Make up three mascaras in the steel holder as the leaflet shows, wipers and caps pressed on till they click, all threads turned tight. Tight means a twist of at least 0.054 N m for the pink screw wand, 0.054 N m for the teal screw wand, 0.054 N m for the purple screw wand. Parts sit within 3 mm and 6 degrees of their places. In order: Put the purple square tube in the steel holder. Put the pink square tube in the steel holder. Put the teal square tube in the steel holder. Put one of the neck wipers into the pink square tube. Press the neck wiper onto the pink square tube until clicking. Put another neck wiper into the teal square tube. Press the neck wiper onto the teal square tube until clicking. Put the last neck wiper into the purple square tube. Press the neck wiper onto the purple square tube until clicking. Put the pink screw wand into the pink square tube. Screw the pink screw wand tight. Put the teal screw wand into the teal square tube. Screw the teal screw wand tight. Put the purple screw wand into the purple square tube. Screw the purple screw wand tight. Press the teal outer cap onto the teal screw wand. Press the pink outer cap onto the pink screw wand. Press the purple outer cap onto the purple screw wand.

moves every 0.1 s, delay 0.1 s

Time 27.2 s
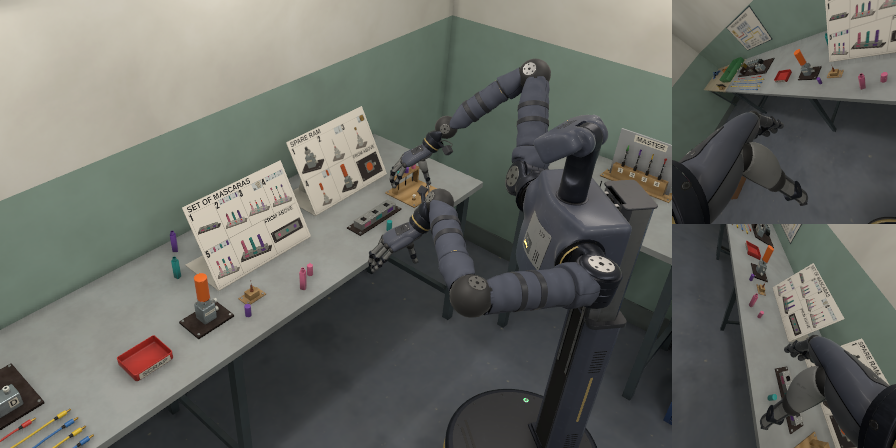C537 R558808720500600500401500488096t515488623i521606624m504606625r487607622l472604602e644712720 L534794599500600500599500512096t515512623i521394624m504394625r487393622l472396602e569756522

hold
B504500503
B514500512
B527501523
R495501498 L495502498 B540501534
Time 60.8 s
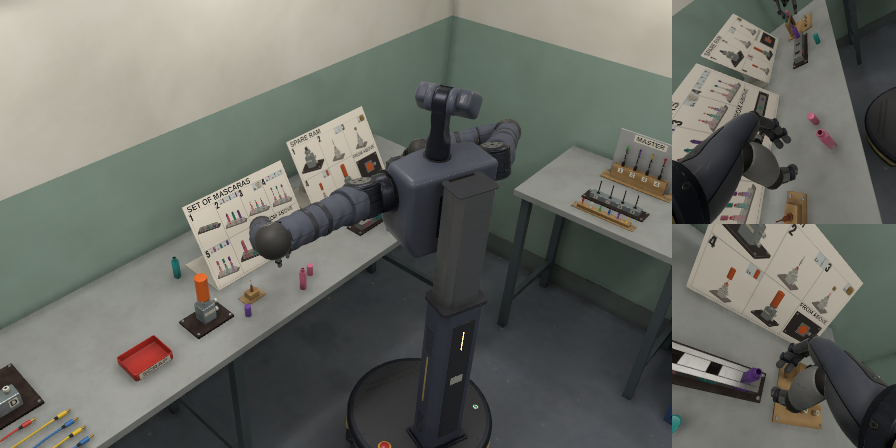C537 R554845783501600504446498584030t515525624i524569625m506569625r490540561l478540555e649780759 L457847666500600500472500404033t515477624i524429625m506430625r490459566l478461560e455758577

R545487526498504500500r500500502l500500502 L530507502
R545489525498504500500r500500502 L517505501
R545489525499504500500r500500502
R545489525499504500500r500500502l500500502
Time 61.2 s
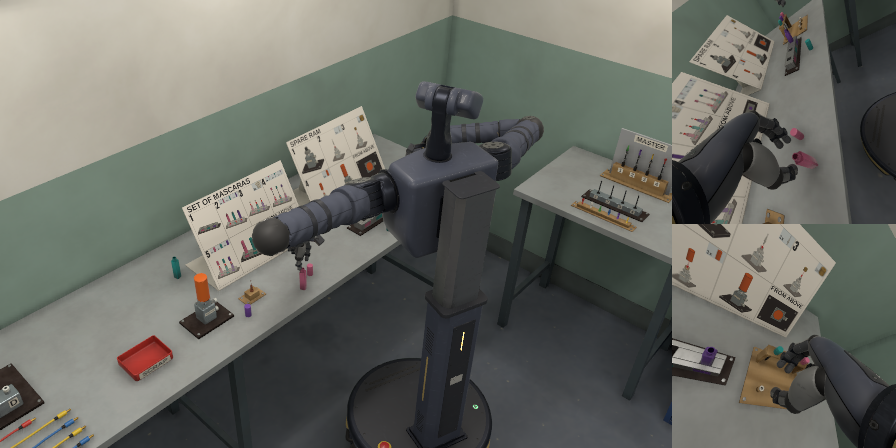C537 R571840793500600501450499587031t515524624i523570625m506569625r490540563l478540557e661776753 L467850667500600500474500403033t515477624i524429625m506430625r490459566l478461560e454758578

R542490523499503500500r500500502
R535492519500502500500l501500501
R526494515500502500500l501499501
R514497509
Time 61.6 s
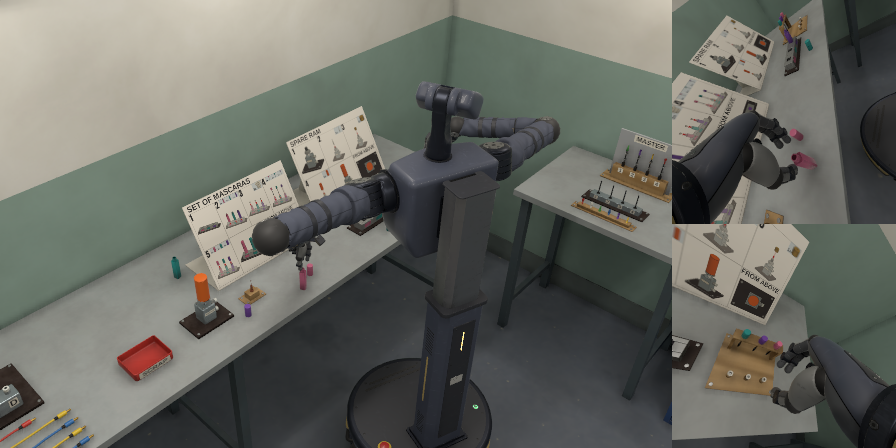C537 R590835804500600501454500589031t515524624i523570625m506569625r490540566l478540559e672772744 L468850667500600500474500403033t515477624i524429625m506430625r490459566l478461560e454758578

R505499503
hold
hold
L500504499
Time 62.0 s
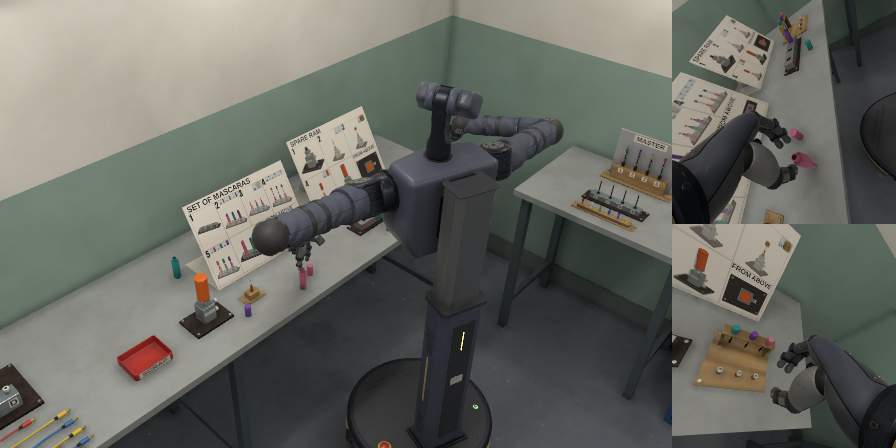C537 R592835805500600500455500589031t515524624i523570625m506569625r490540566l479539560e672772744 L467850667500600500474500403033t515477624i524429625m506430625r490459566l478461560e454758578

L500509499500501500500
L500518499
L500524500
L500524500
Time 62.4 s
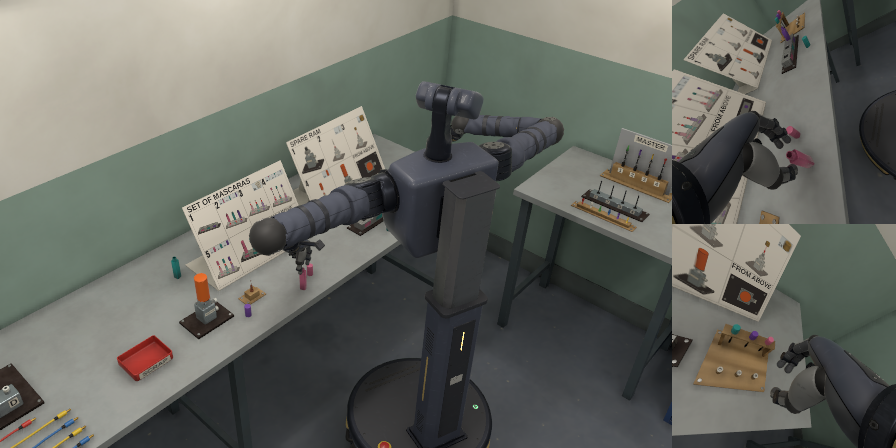C537 R592835805500600500455500589031t515524624i523570625m506569625r490540566l479539560e672772744 L467857666500600500473500404033t515477624i524429625m506430625r490459566l478461560e450760582

L500519500
L500512500
L500506500
hold
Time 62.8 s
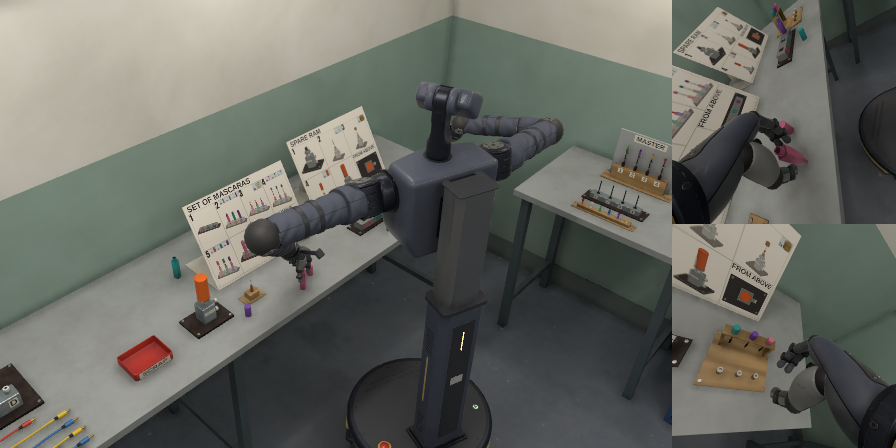C537 R592835805500600500455500589031t515524624i523570625m506569625r490540566l479539560e672772744 L467863667500600500473500404033t515477624i524429625m506430625r490459566l478461560e448763585

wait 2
Lt500491500i500508500m500508500
Lt500487500i500511500m500512500
Lt500488500i500512500m500512500
Lt501497499i500501500m500502499
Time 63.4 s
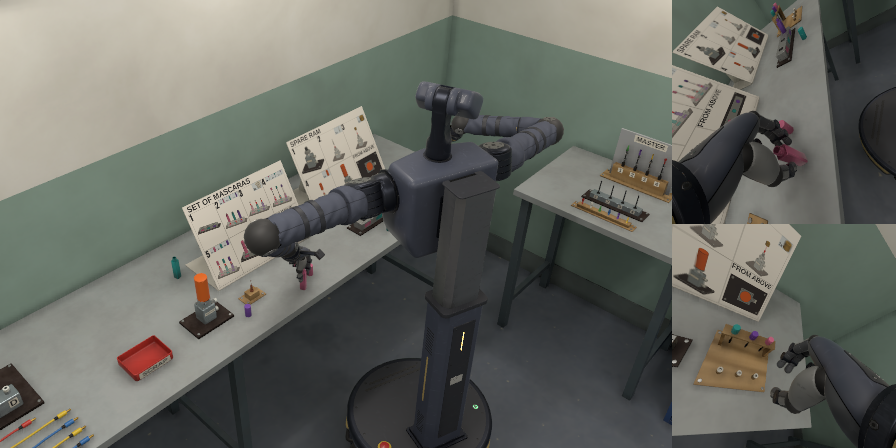C537 R592835805500600500455500589031t515524624i523570625m506569625r490540566l479539560e672772744 L467863666500600500473500404020t515471625i524435625m506436626r490459566l478461560e448763585

Lt501490496i499502498m500503497r500500498l501500498
Lt502481493i498505497m500506496r500500497
Lt502480493i498509497m500508496l501500497
Li499510497m500510496r500500497
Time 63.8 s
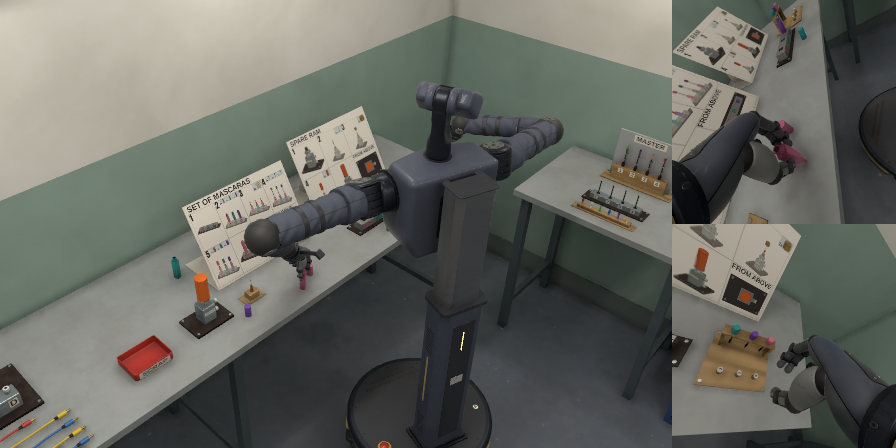C537 R592835805500600500455500589031t515524624i523570625m506569625r490540566l479539560e672772744 L467863666500600500473500404015t516467624i523437625m506437625r490460564l479461558e448763585

L501493503500499499500t501482494i499511497r500500497l501500497
L501480509500496499500r500500497
L502472522500493499500i498510497r500500497l500500498
L504473539500490499500r500500497l500500498
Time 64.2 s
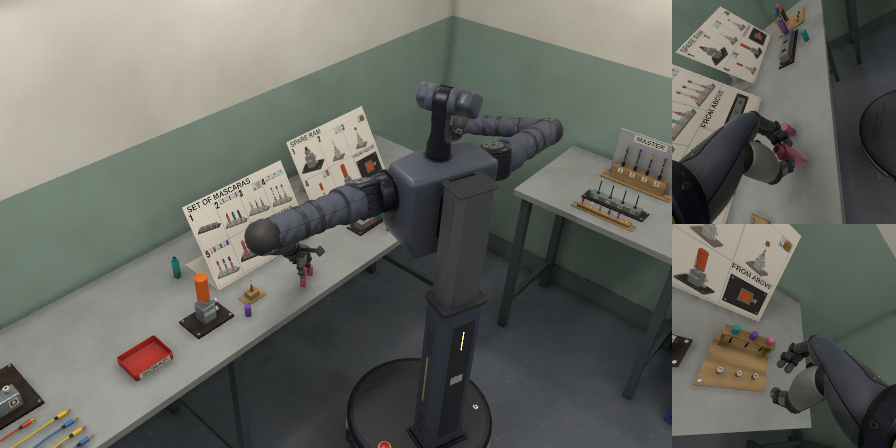C537 R592835805500600500455500589031t515524624i523570625m506569625r490540566l479539560e672772744 L468859668501600500476500403014t515467624i524438625m506438625r490460561l480461555e449762584

L506478552499488499500
L506482560499487499500r500499497l500499498
L506485563500486499500
L506486563500485498500
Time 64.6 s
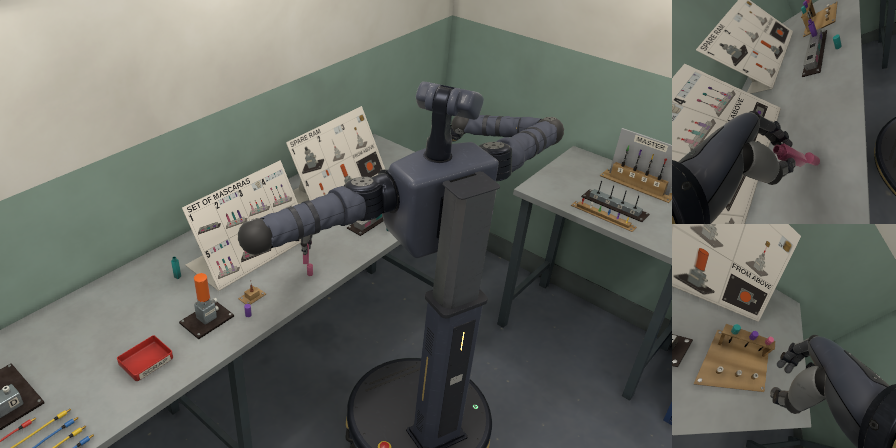C537 R592835805500600500455500589031t515524624i523570625m506569625r490540566l479539560e672772744 L470849691503600499494500400014t515467624i523438625m506438625r491459558l479460552e437769603

L507486562500485498500e480502573
L508487562500486499500r499499499l500499499
L507487562500486499500
L507487562500486498500
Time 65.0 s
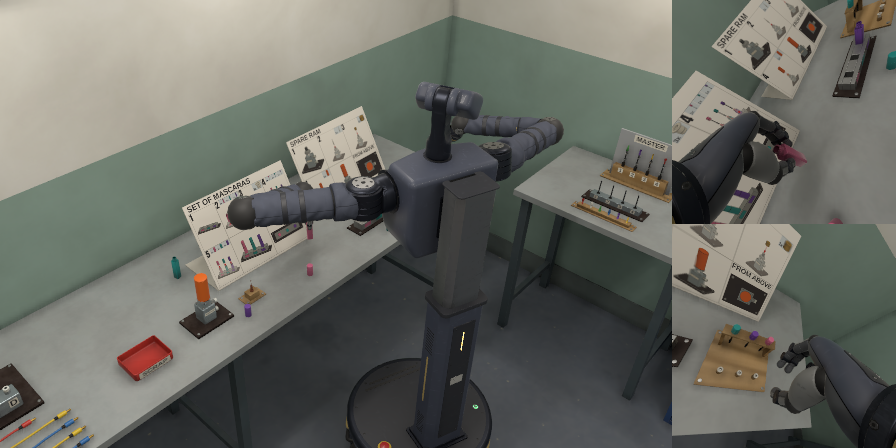C537 R592835805500600500455500589031t515524624i523570625m506569625r490540566l479539560e672772744 L472844715505600500513499401014t515467624i523438625m506438625r490459557l479460552e431770626

L507487562500486498500e507497567
L508487562499486499500e511494565
Re500497501 L513489560499486499500e518497564
L521492558499486499500e523502562
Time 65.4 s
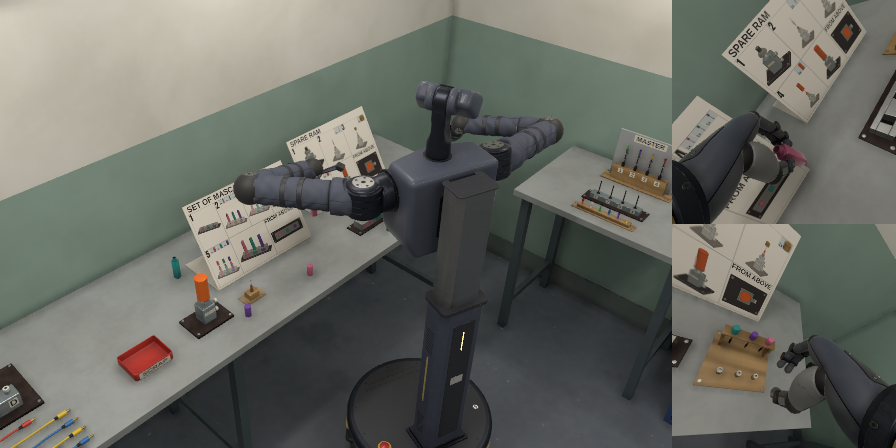C537 R592835805500600500455500589031t515524624i523570625m506569625r490540566l479539560e672772744 L475838745508600499535497406014t515467624i523438625m506438625r490458556l478459551e435769661

L534497547500486499500e527503558
L548505528500486499500e531508553
L556513508499486499500e531511545
L558517492499487499500
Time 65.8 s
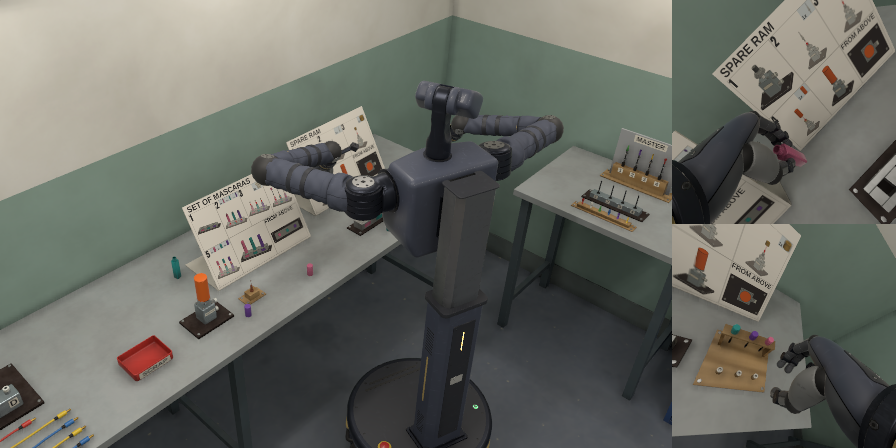C537 R592835805500600500455500589031t515524624i523570625m506569625r490540566l479539560e672771744 L488838761510600500551495414014t515467624i523438625m506438625r490458556l478459551e444770680

L554521484499487499500
L548522483499488499500
L538523486499490499500
L526522490499494499500
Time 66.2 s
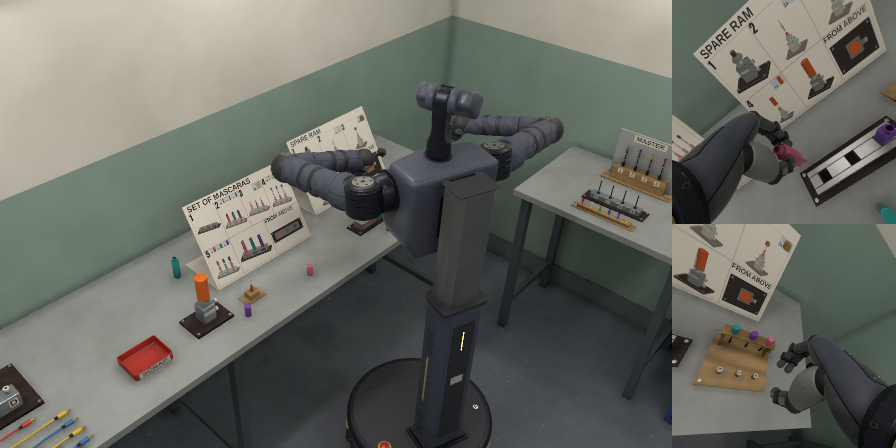C537 R592835805500600500455500589031t515524624i523570625m506569625r490540566l479539560e672771744 L514847756512599500568492427014t515467624i523438625m506438625r490458556l478459551e460780696

L514517494e511509507
L505508497
L500501499500500500500
hold
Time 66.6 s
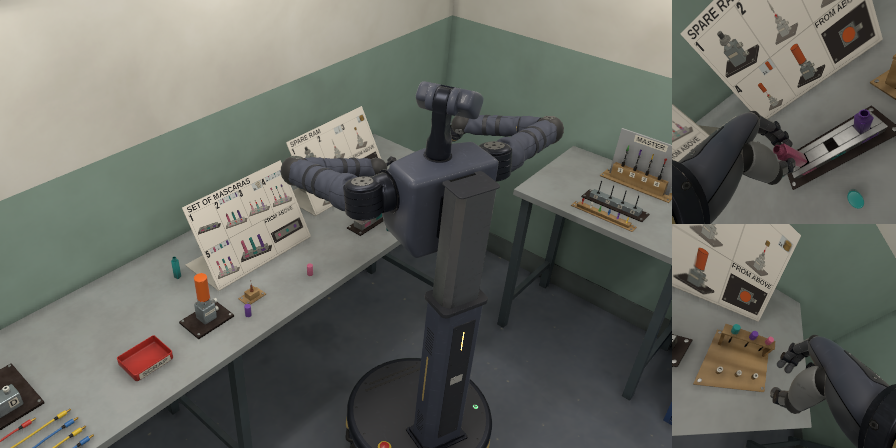C537 R592835805500600500455500589031t515524624i523570625m506569625r490540566l479539560e672771744 L519853754512599500571491430014t515467624i523438625m506438625r490458556l478459551e463783698

hold
L500501500501501500500t500482494i499509497m499509497r500499499l500499500
L500503499503504499500
L500505498503505499500
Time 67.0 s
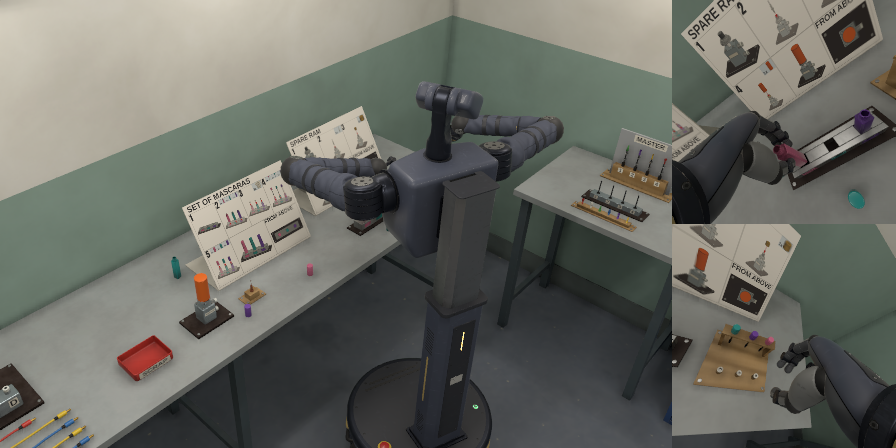C537 R592835805500600500455500589031t515524624i523570625m506569625r490540566l479539560e672771744 L519853754512599501570492429014t515467624i524438625m506438625r490458556l478458551e462783697

L499505499
L500504500
L500502500
L500501500
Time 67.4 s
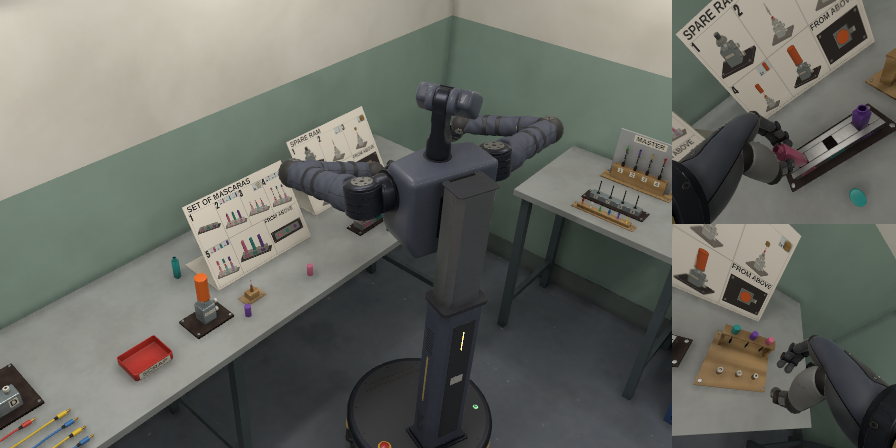C537 R592835805500600500455500589031t515524624i523570625m506569625r490540566l479539560e672771744 L519855754513599503567493426014t514467624i524438625m506438625r490457556l478458551e461784696

L498501500
hold
L498502499
L500503500500500502500
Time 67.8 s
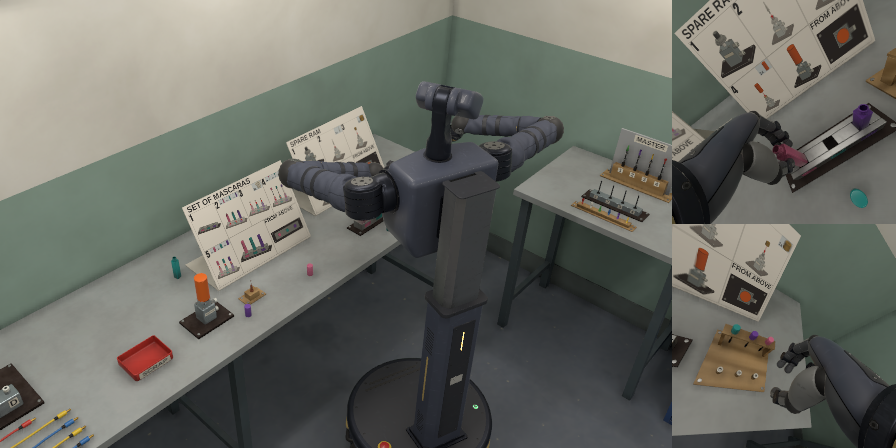C537 R592835805500600500455500589031t515524624i523570625m506569625r490540566l479539560e672771744 L518855754513599503567493426014t514467624i524438625m506438625r490457556l478458551e461784696

L502503500501500504500
L504503500501500506500
L505504500500500506500
L504505500500500506500
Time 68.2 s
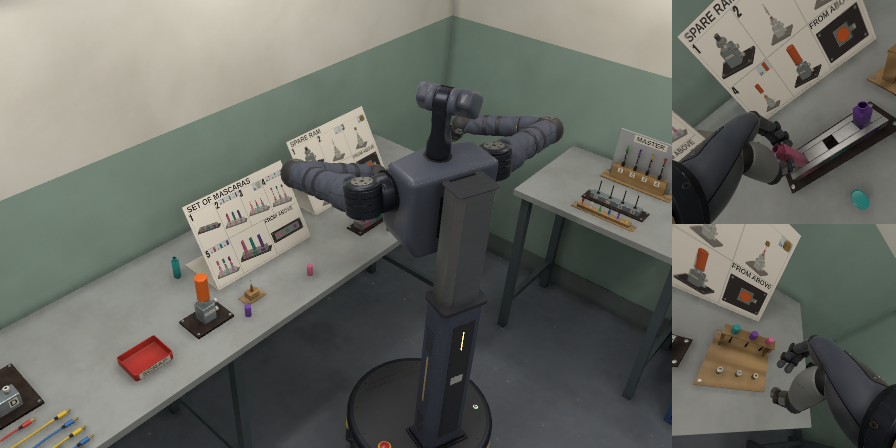C537 R592835805500600500455500589031t515524624i523570625m506569625r490540566l479539560e672771744 L519857754507600503567498426014t514467624i524438625m506438625r490457556l478458551e464785699

L504505500500500505500
L502505500500500503500
L501506500
L500506500
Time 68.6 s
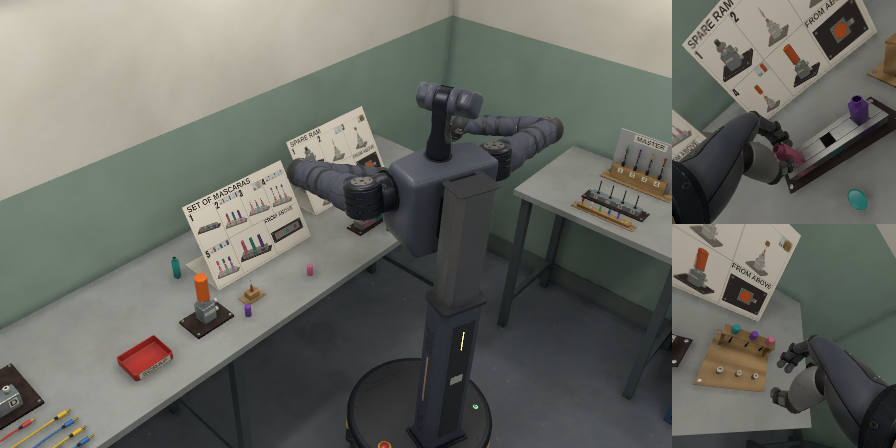C537 R592835805500600500455500589031t515524624i523570625m506569625r490540566l479539560e672771744 L520859754501600503567501426014t514467624i524438625m506438625r490457556l478458551e467786700

L500505500
L500505500
L500506500
L500505500
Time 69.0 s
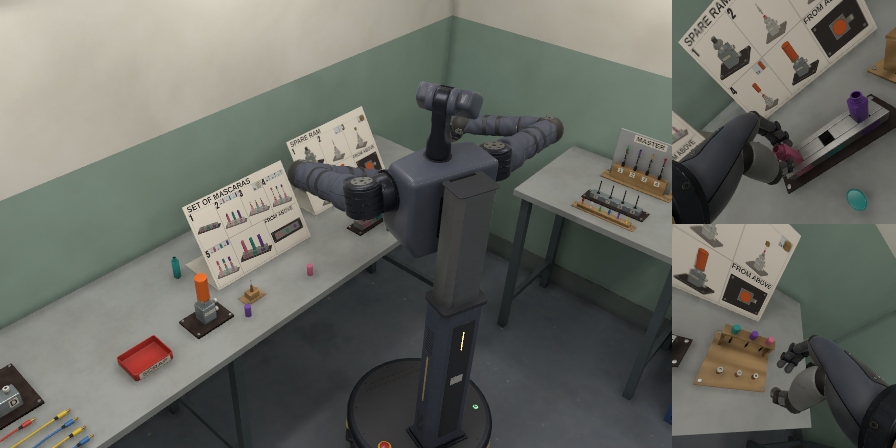C537 R592835805500600500455500589031t515524624i523570625m506569625r490540566l479539560e672771744 L520861754501600503567502426014t514467624i524438625m506438625r490457556l478458551e468788700

hold
hold
hold
Rt500496501i500505501m500497498
Rt500485502i498517502m499483486
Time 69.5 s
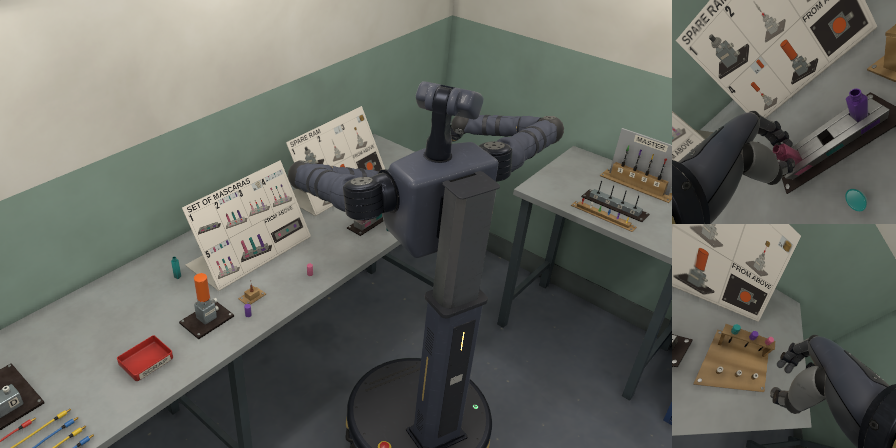C537 R592835805500600500455500589031t515524624i523570625m506569625r490540566l479539560e672771744 L520862754501600503567502426014t514467624i524438625m506438625r490457556l478458551e468788700

Rt500473501i494528501m499476469
Rt500469498i493529497m501478460
Rt500477497i494519496m501492468
Ri498508497m501498480 Lt502482494m500510496
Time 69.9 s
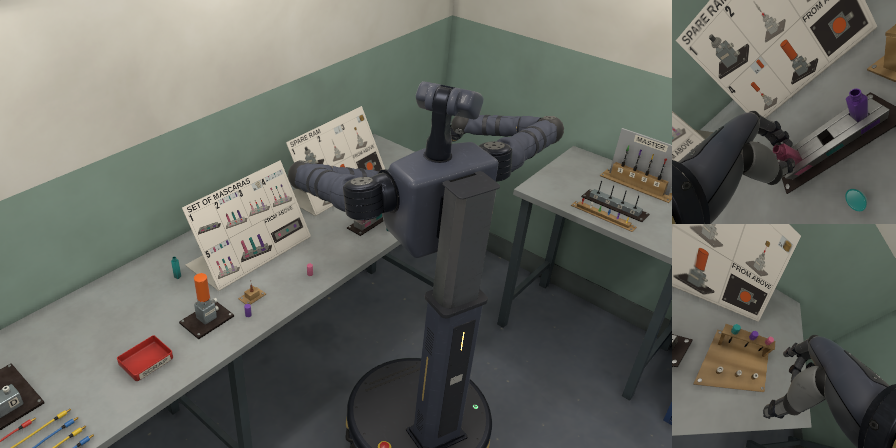C537 R592835805500600500455500589065t515492624i517600626m506543584r490540566l479539560e672771744 L520862754501600503567502426014t514467624i524438625m506438625r490457556l478458551e468788700

Ri498505498
Rm500499495
Ri499503499
hold
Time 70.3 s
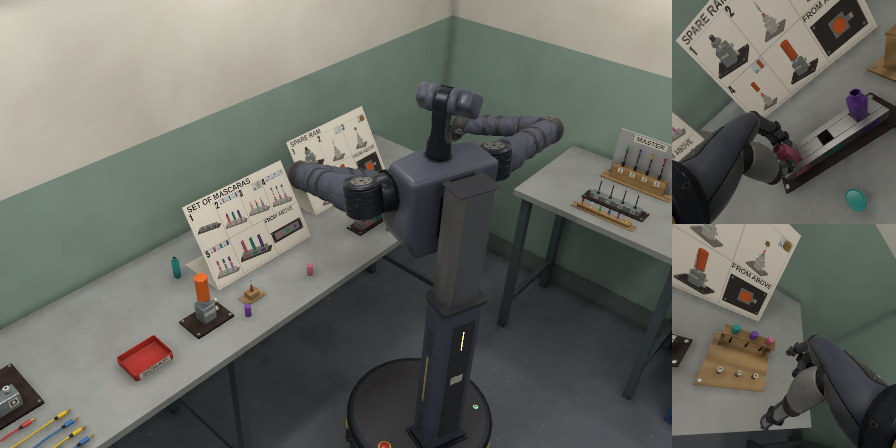C537 R592835805500600500455500589070t515488623i515603625m506543575r490540566l479539560e672771744 L520862754501600503567502426014t514467624i524438625m506438625r490457556l478458551e468788700

hold
hold
Rt500508501i500496501 Lt502486496i499507498m500507497
Rt500516501i500489501 L499500500t500495499i500502499m500503499
Rt500515499i500489501 Lt500501500i500499500m500499500
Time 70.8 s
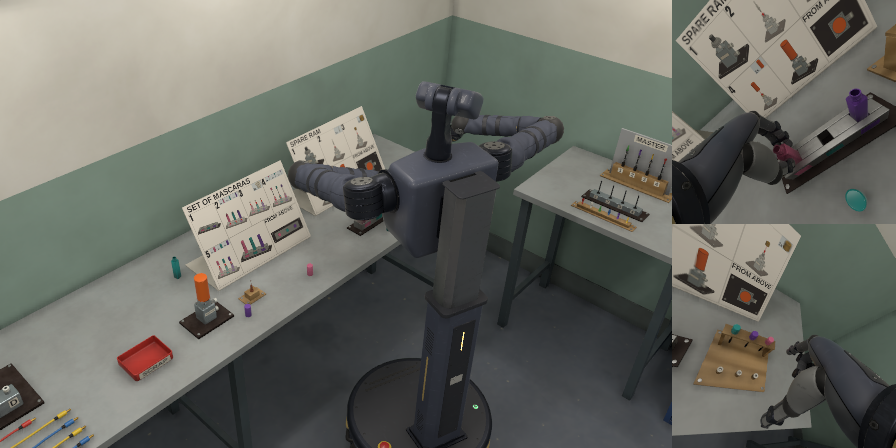C537 R592835805500600500455500589062t515495624i515600625m506543574r490540566l479539560e672771744 L520862754501600503567502426015t515468624i524438625m506438625r490457556l478458551e468788700

Rt500512494i500487495 L500497500t500502500i500498500m500498500e499495501
Rt500511488i500487488 L500483499t500503500i500496500m500496500e499487503
Rt501511485i501486483 L498468498t500504500i500496500m500496500
Rt501511488i501489487 L484462489t500507500i500494500m500493500r500500503l501502503
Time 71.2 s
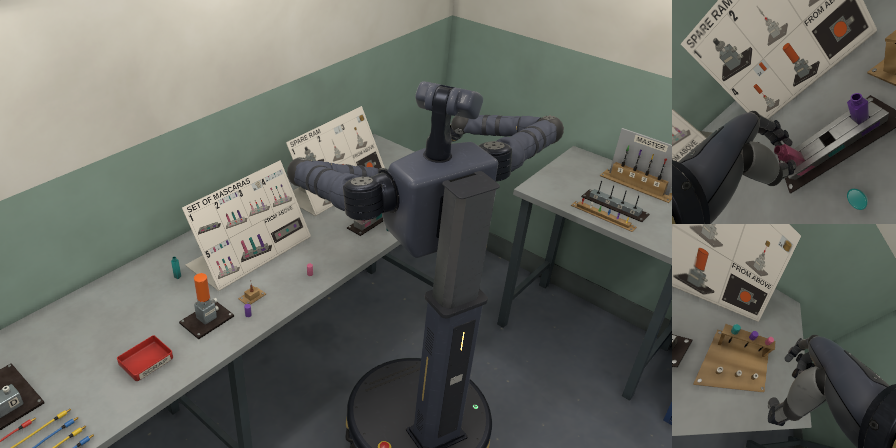C537 R592835805500600500455500589038t515510616i515583617m506543574r490540566l479539560e672771744 L520857754501600503567502426021t515471624i524435625m506435625r490457556l478458551e467786701

Rt501513493i501490494 L467465478r500501503l501503504
Rt501510497i501490499 L454474469499500500500r500502507l500501504e456477465
Rt501510499 L446484464r500501503l500501503e454479455
Ri501495500 L444490462e455483446
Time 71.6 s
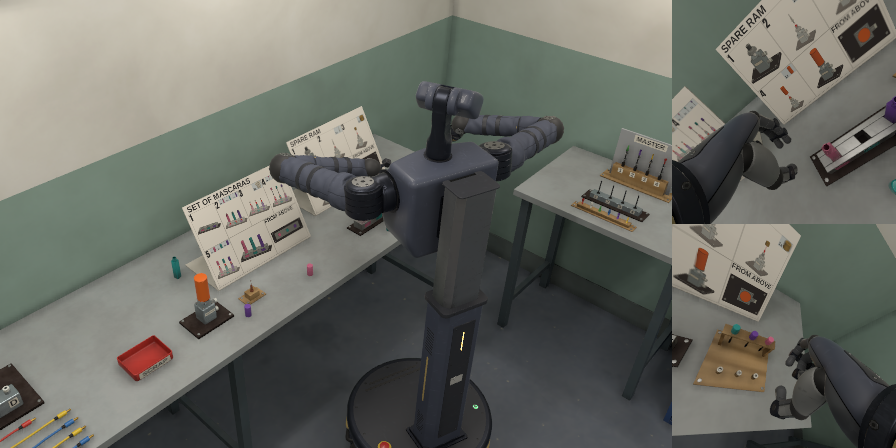C537 R592835805500600500455500589016t517525607i517569608m506543574r490540566l479539560e672771744 L503844742501600503567501426032t514477624i524430625m506429625r490459561l478460555e449775686

R500500500t500498500i500499499 L445491462499501500500r500500502l501500502e459485439
Rt500498499i501494498m500500498r500500498l500501498 L445492462l501500502e464487432
Rt500499500i500497500m500501500r501500500l500501500 L444492462e470489425
Rt500503500r500500501 L444492462r500500502l500500502e478490421
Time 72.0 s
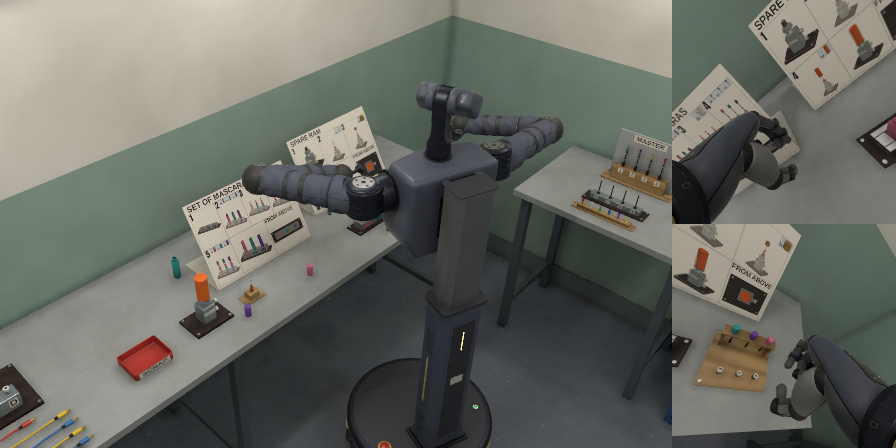C537 R592835805500600500455500589014t517525606i518565607m506543573r490540565l479539559e672771744 L482840727501600502567501425033t514477624i524430625m506429625r490459563l479461557e437770666

Rt500501500i500499500m500500501r500500501l500500501 L444493462r500500502l500500502e486493417
Rt501505498i501494498m500500498r500500498l500500499 L444492462r500500502e496496417
Rt500501499i500498499m500499500r500500499l500499500 L444492462499501501500e504499416
Rt501501501i500502501m500500501r500500501 L445492462r500501501e513502420
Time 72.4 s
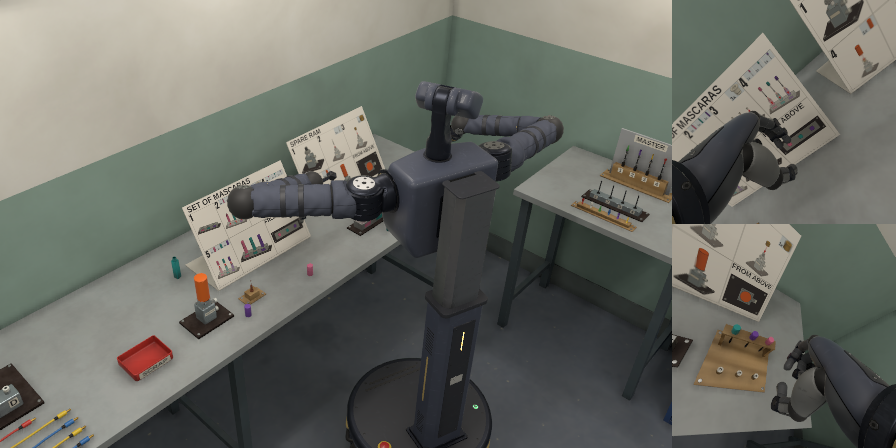C537 R592835805500600500455500589008t517530605i518561607m506543573r490540565l478539559e672771744 L456837709501600502566501425033t514477624i524430625m506429625r490459565l478461559e432767622

Rt500499501r500500501 L444493462
Rr500500501 L444493462
L444492462
L444492462e526507455
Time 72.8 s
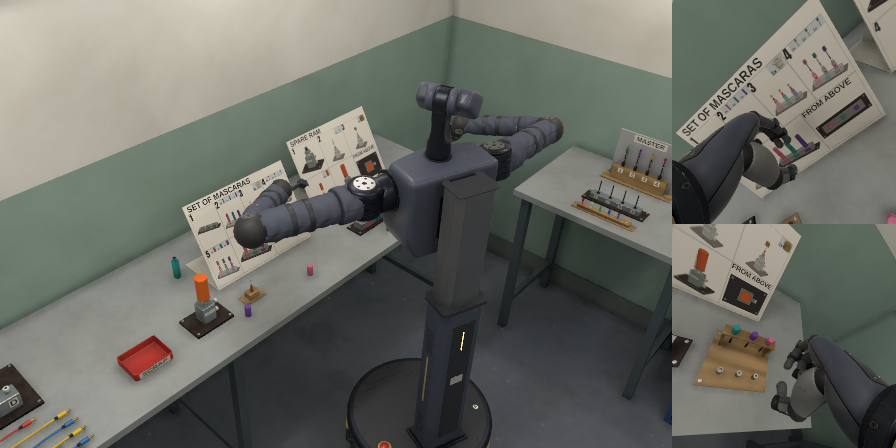C537 R592835805500600500455500589011t518529606i518565608m506543574r490540566l478539560e672771744 L432833692501600501566501425033t514477624i524430625m506429625r490460566l478461559e442769594

L444492462499501500500e523508465
L444492462e519506474
L444492462e515503481
L443494464e509502489
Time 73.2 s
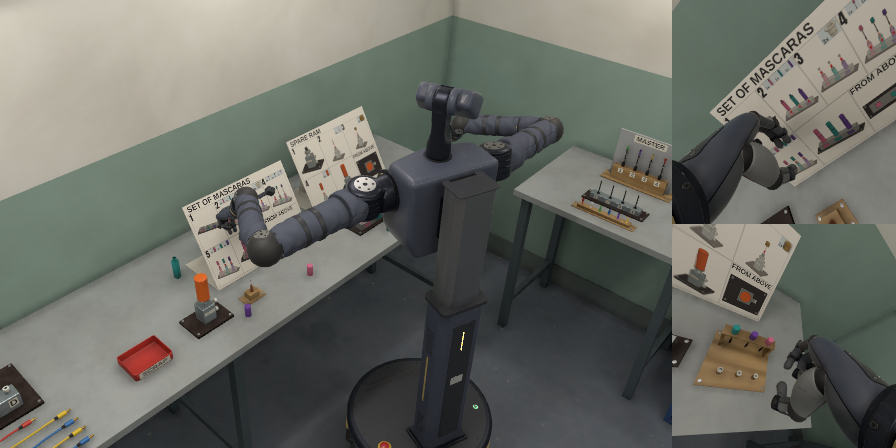C537 R592835805500600500455500589011t518529606i518565608m506543574r490540566l478539560e672771744 L411830678501600501565500424033t514477624i524430625m506429625r490460566l478461559e449771583

L441496468e501501499
L438502478499501501500e490498512
L437510491e481495525
L441520510e472494541
